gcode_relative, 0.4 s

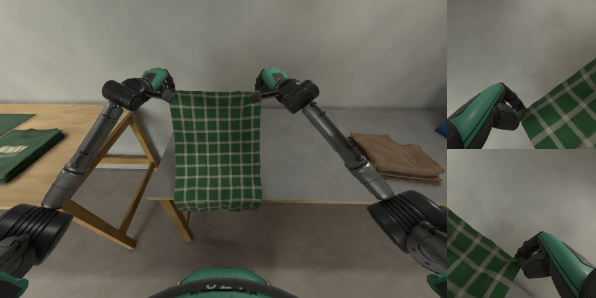R 652 -134 337, 67 11 -74, 73 12 67, 0, tips 16 49 121, 24 56 126, 4 54 125, -12 49 122, -28 51 109. L 657 194 335, 66 -12 -74, -73 13 -67, 0, tips 13 -48 121, 17 -57 125, 4 -55 124, -12 -52 122, -28 -54 109. Base. Head 0 42. Camera 107 0 578, 70 0 -71, 0 -100 0

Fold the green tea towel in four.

T1 G91 G1 X12.6 Y-0.1 Z-0.6
T2 G91 G1 X12.6 Y0.1 Z-0.3
